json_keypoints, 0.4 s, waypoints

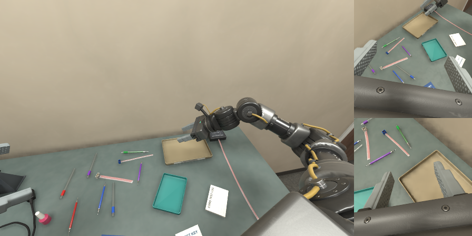R 542 -318 163, 57 56 -60, 69 -73 -2, 65. L 412 133 399, 36 -80 -48, -93 -30 -20, 110. Camera 125 -44 643, 68 -40 -62, -51 -86 0
{"right": {"points": [472.9, -385.2, 234.7, 512.4, -287.0, 163.8, 570.9, -348.9, 161.9]}, "left": {"points": [368.9, 228.2, 457.3, 351.7, 112.9, 386.3, 472.9, 152.2, 412.3]}}

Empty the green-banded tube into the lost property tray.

{"right": {"points": [546.6, -317.5, 199.7, 574.5, -227.7, 119.2, 623.4, -264.4, 118.4]}, "left": {"points": [369.0, 228.4, 457.2, 351.8, 113.1, 386.3, 473.0, 152.3, 412.3]}}
